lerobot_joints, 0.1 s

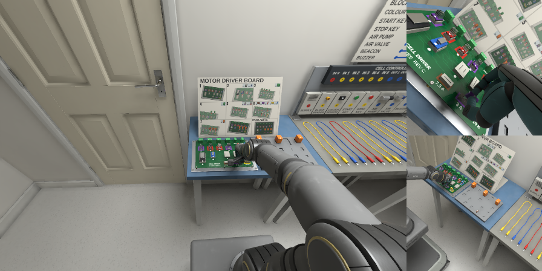R joints -7 -13 -12 135 -1 19 -6, 428 -21 35, 4 -4 -100, 100 1 4, 0, tips 15 31 90, 16 45 92, 6 38 53. Torso joints 370. Base. Camera 23 154 550, 74 -5 -67, -6 -100 0
{"j1.pos": -7.0, "j2.pos": -13.2, "j3.pos": -12.2, "j4.pos": 134.6, "j5.pos": -1.2, "j6.pos": 19.4, "j7.pos": -6.3, "grip.pos": 0, "thumb_x.pos": 15.0, "thumb_y.pos": 31.1, "thumb_z.pos": 89.7, "index_x.pos": 15.7, "index_y.pos": 44.5, "index_z.pos": 91.7, "middle_x.pos": 5.7, "middle_y.pos": 37.8, "middle_z.pos": 52.8, "t1.pos": 370.4, "forward.pos": 0.0, "left.pos": 0.0, "turn_left.pos": 0.0}

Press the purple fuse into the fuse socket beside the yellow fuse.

{"j1.pos": -7.1, "j2.pos": -12.9, "j3.pos": -12.3, "j4.pos": 134.7, "j5.pos": -1.1, "j6.pos": 19.0, "j7.pos": -6.3, "grip.pos": 0, "thumb_x.pos": 15.5, "thumb_y.pos": 35.4, "thumb_z.pos": 88.4, "index_x.pos": 16.9, "index_y.pos": 38.9, "index_z.pos": 88.3, "middle_x.pos": 5.7, "middle_y.pos": 37.3, "middle_z.pos": 53.4, "t1.pos": 370.4, "forward.pos": 0.1, "left.pos": 0.1, "turn_left.pos": 0.0}
